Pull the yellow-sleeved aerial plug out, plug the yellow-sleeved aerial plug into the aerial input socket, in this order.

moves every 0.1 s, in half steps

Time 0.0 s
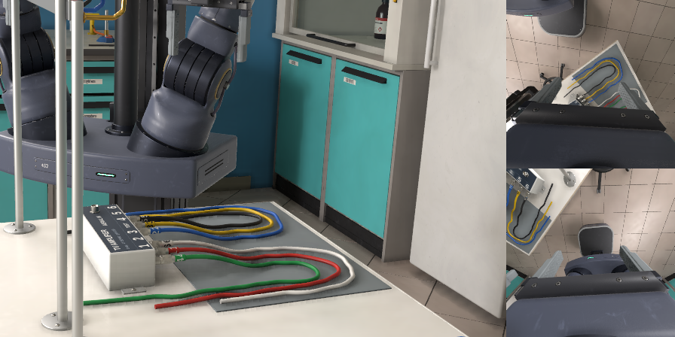C515 R416536590500600500405500531110e377480659 L485544584500600500595500469110e509482658

R498498503 L499498502500500500460
L498504493496504502460
L496514479492512507460
L491530456486524512500
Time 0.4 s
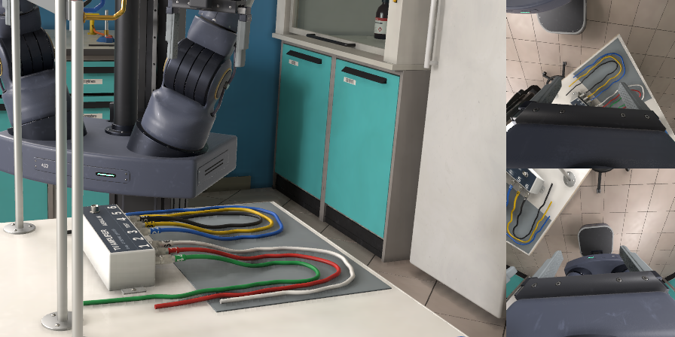C515 R416536591500600500405500531110e377480659 L485547580496600497593502463110e509482657

L487546430478536519500
L483558412472542524500
L479564404468546526500
L478568406468546526500
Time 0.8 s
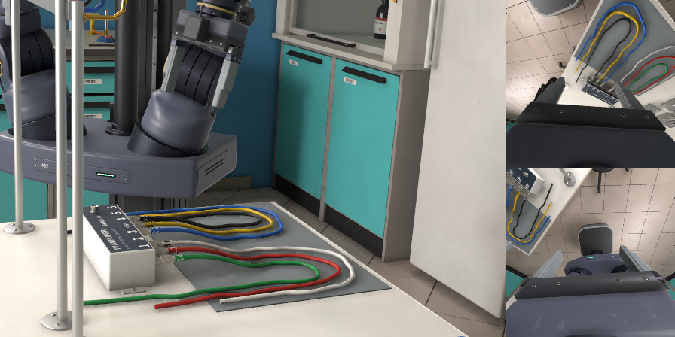C515 R416536590500600500405500531110e377480659 L480560561474595482575508434090e506481647

L477572408469544524460
L476576412472540524460
L472582417473536522460
L470580430477532518464
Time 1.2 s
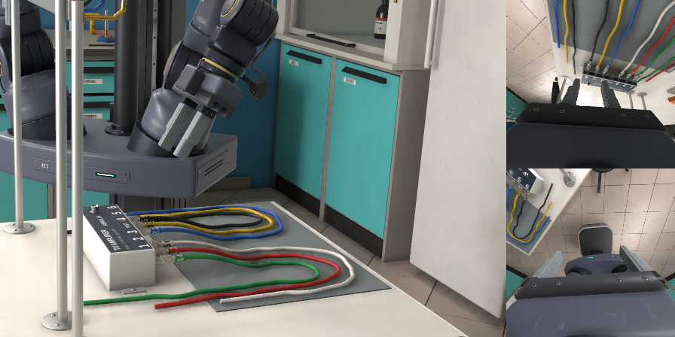C515 R416536590500600500405500531110e377480659 L474577542452585476551505414033e503484625

L471574446482524514500
L474562465487518510500
L480548480490512507500
L486526492
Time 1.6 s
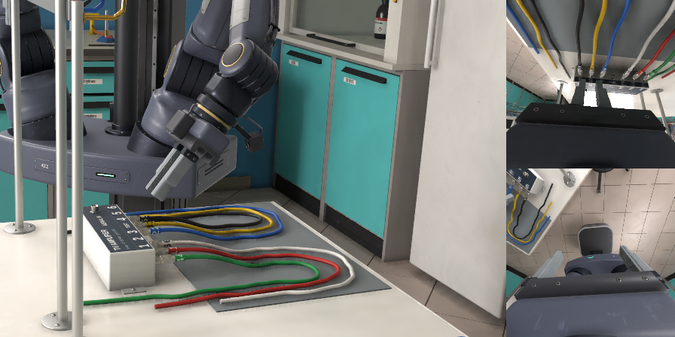C515 R416536590500600500405500531110e377480659 L470589535444579476540501408018e504493609

L491514498
hold
L497500500
hold
hold
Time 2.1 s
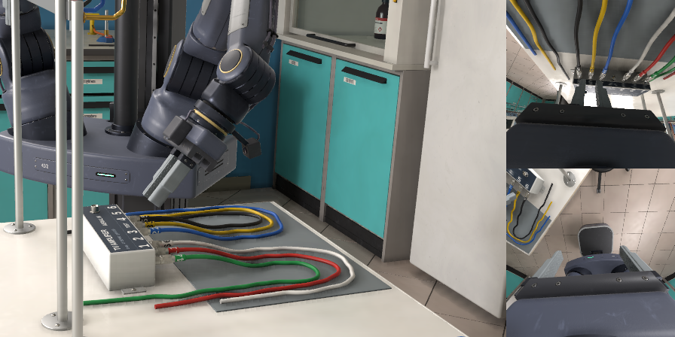C515 R416536590500600500405500531110e377480659 L469591534444579476540500408018e505494608

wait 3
L498498503
L498496506
hold
hold
L499498502500502500500
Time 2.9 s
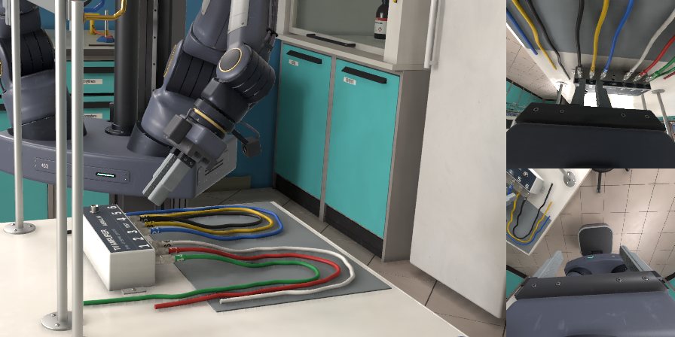C515 R416536591500600500405500531110e377480659 L469591534444579475540500408018e505494608

hold
L496506499
L490516497
L486526495
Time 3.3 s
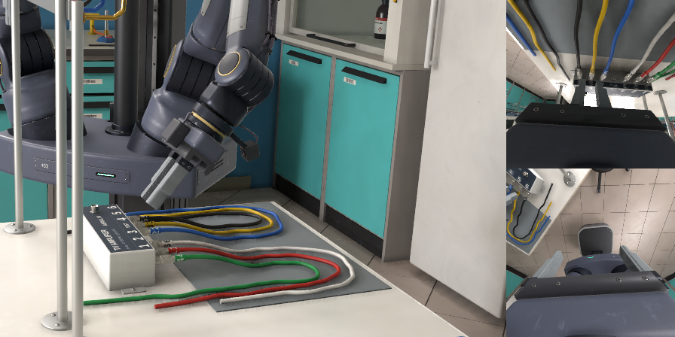C515 R416536591500600500405500531110e377480659 L468593534444579476539500408018e504495607

L485534494499500502500
L485534494
L488528496
L491518498
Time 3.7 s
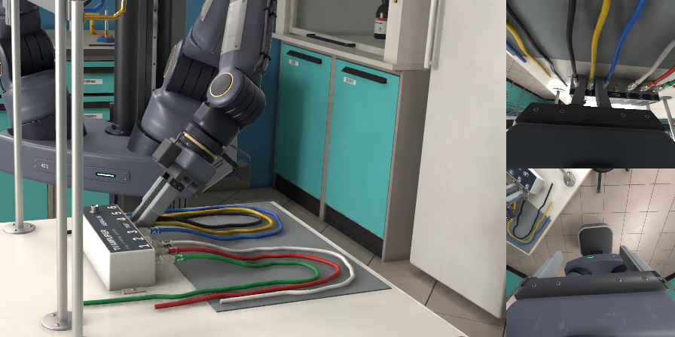C515 R416536590500600500405500531110e377480659 L465600532443578476539500408018e505499601

L494512501
L496506502
hold
hold
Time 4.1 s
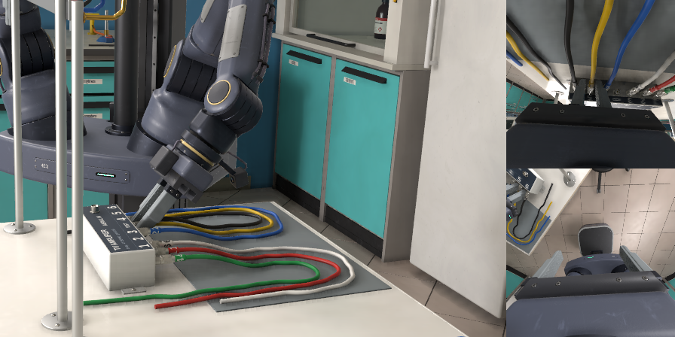C515 R416536590500600500405500531110e377480659 L464602532443578476539500408018e505500600

L499498502498500499482
hold
hold
hold
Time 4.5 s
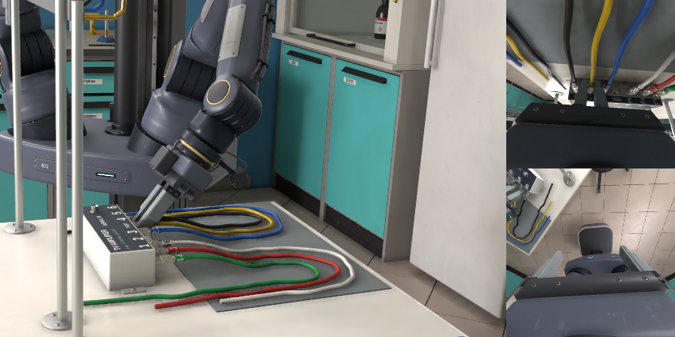C515 R416536590500600500405500531110e377480659 L464602532443579475539499408011e505500600

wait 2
L505498506
L511498508
L519498512
L526496515
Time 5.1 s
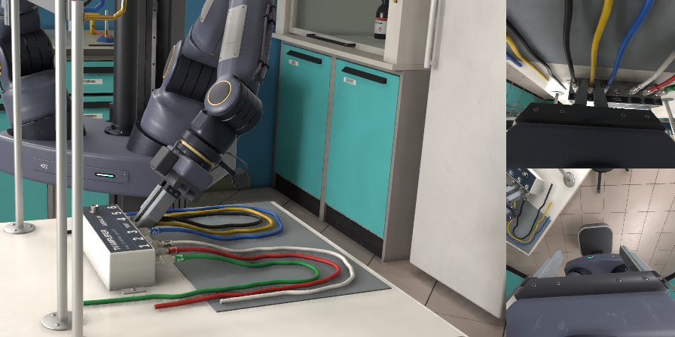C515 R416536590500600500405500531110e377480659 L464602532443578475539499408010e506500601

L533496520
L536494519
R500500503 L517482510
L503470502500504497500
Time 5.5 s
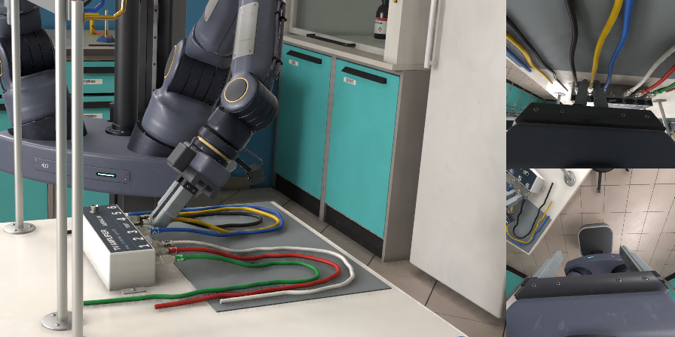C515 R417536591500600500405500531110e377480659 L470601535443578475539499408010e507498604

L500460497488518486500
R498498503 L499458494478530476500
L498460493471538468500
L496466492469542464500
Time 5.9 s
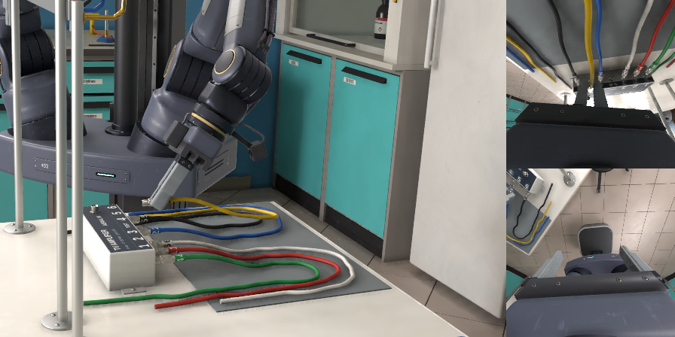C515 R416536590500600500405500531110e377480659 L470593533451583474519481404010e504494608

L492468491468544463500
L489468492468544463500
L486470492468544463500
L484474491468544466500
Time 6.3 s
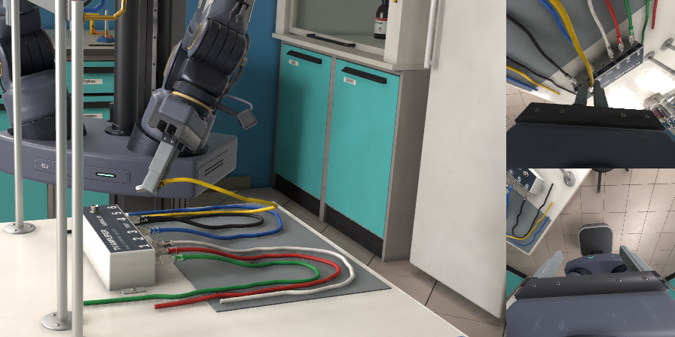C515 R416536590500600500405500531110e377480659 L468586531464587467479458412011e501489613

L482476491466546465500
L479478492468544463500
L475482494468544463500
L472486494469544464500
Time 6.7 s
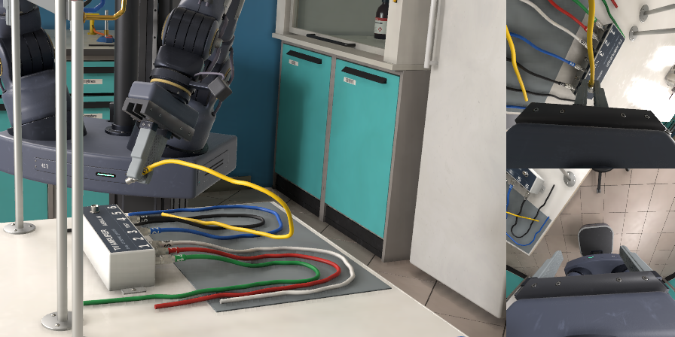C515 R416536591500600500405500531110e377480659 L464582529474586456440450438011e498487616

L470488493468544466500
L469490494466544465500
L469494494466542465500
L468496496466542465500
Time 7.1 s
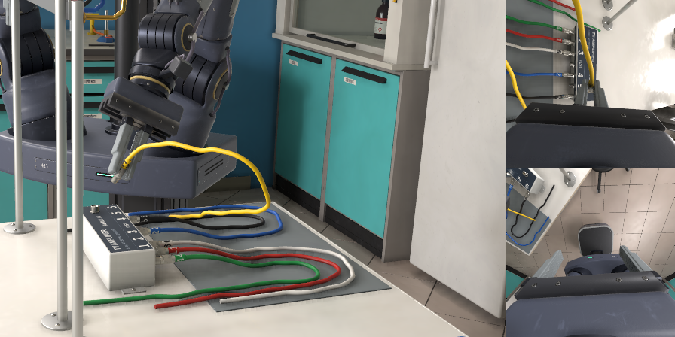C515 R416536591500600500405500531110e377480659 L457580527479579442413458474011e493485617

L468500499468544463500
L470504500469542464500
L473506500468542466500e414496501
L479504502471540468500e420500500
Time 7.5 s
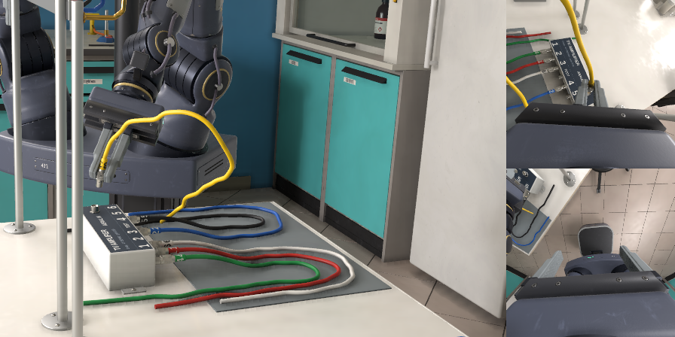C515 R416536591500600500405500531110e377480659 L451581526478570432403478509011e477483618

L488504503476532475500
L492502504483522482500
L498502503488512489500
L498502503493508492500
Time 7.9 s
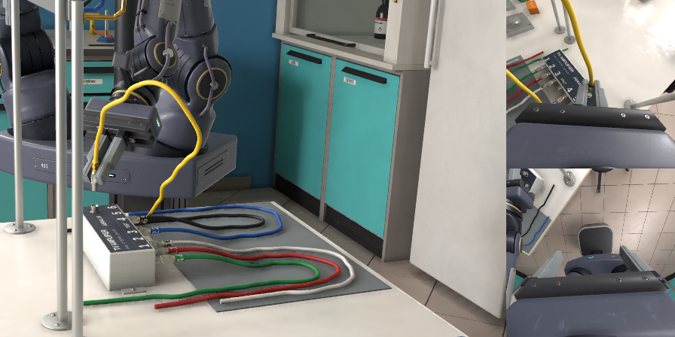C515 R416536591500600500405500531110e377480659 L449582527474563427405498532011e466484618

hold
hold
hold
hold
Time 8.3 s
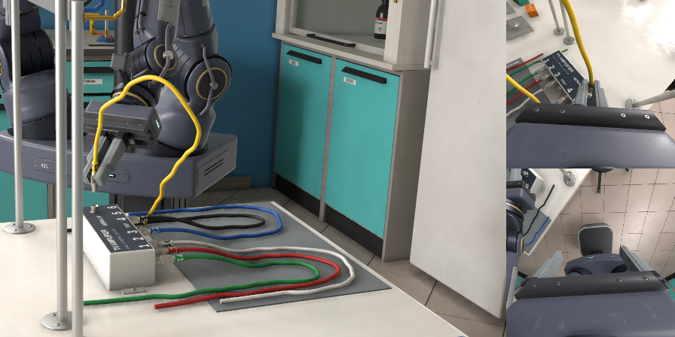C515 R416536591500600500405500531110e377480659 L449583527474562426406500534011e465484618

hold
hold
hold
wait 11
L500508503
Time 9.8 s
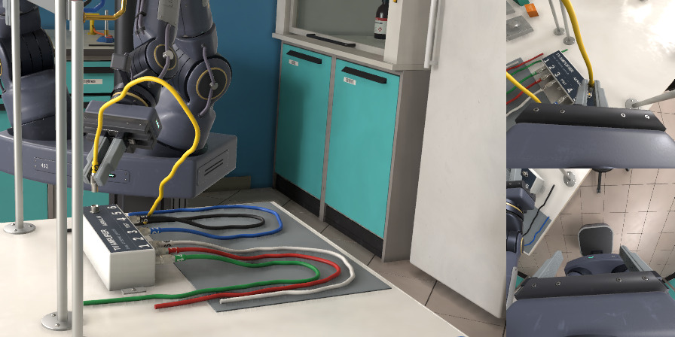C515 R416536591500600500405500531110e377480659 L449583527474562426406500534011e465484618

L500516503
L500520503
L499518502
L500516503
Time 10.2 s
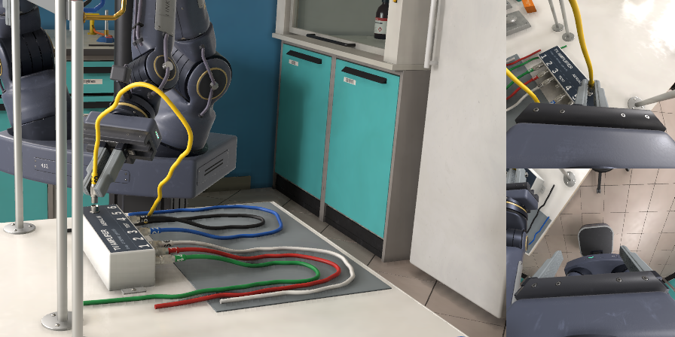C515 R416536591500600500405500531110e377480659 L449587527474562426406500534011e461486615

L500510503
L500508503
L500508503
L500508503
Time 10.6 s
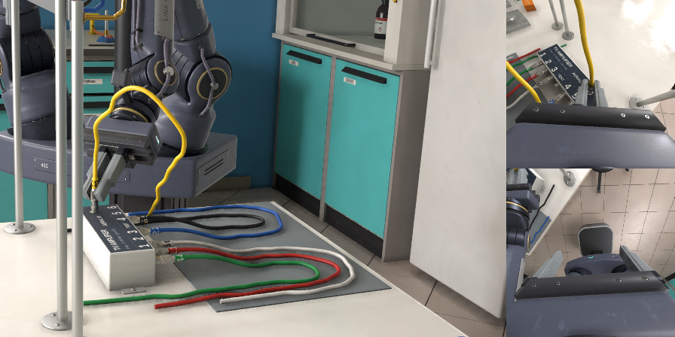C515 R416536591500600500405500531110e377480659 L449589527474562426406500534011e460488614

hold
hold
hold
hold
L500512503
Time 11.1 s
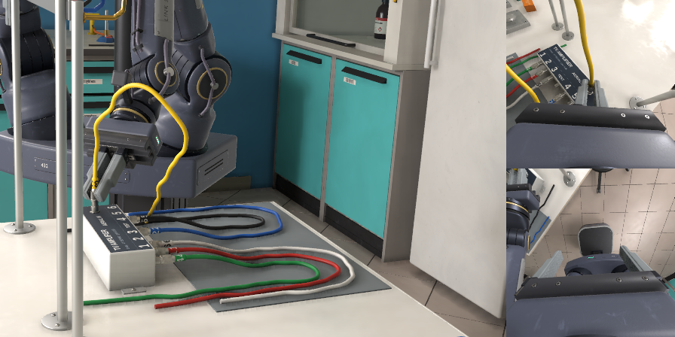C515 R416536591500600500405500531110e377480659 L449589527473561426406500534011e459488613

L500518503
L500522503
L500526503
L500526503
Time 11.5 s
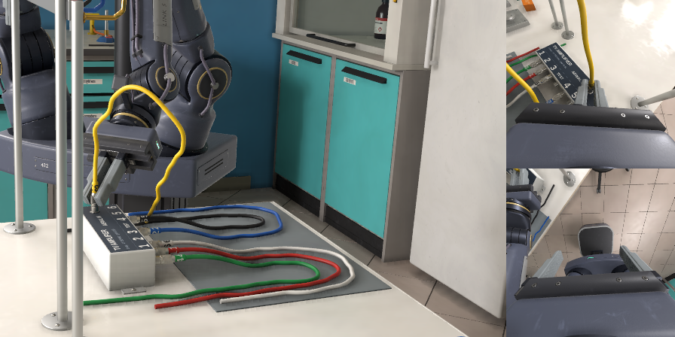C515 R416536591500600500405500531110e377480658 L449591527473560425406500534011e457489612

L500522503
hold
hold
L500514503
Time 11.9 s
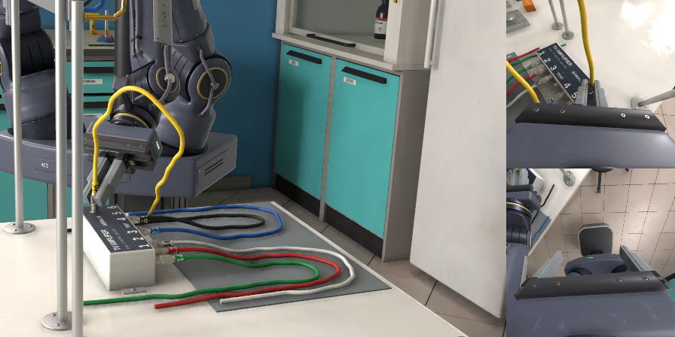C515 R416536591500600500405500531110e377480658 L449591527473560425406500534011e457489612

L500506503
L500498503
L500494503
L500492503
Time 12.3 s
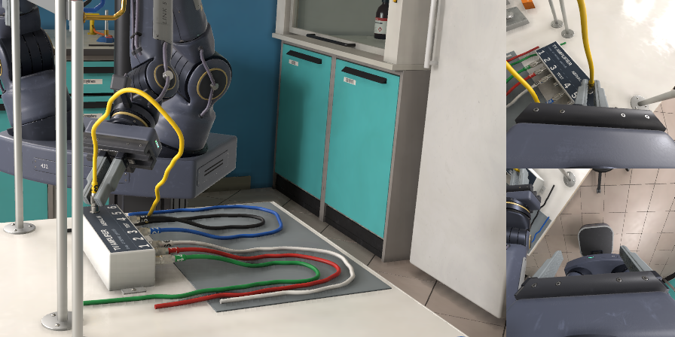C515 R416536590500600500405500531110e377480658 L449591527474562426406500534011e458488613

hold
hold
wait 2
L500496503498500499519
L500498503
